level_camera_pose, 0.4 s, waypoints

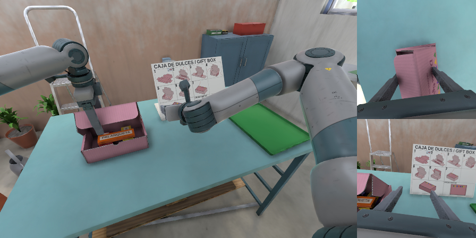R -17 347 540, -27 44 86, 96 4 28, 90. L -308 372 471, -1 100 5, -34 -5 94, 102. Base. Head -21 37. Camera 1315, 0 60 80, 100 0 0
R496587385473544586596504528090 L423593368499600505466495594102 B500500500 E500500

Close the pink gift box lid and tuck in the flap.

L423597367502600495466505594090
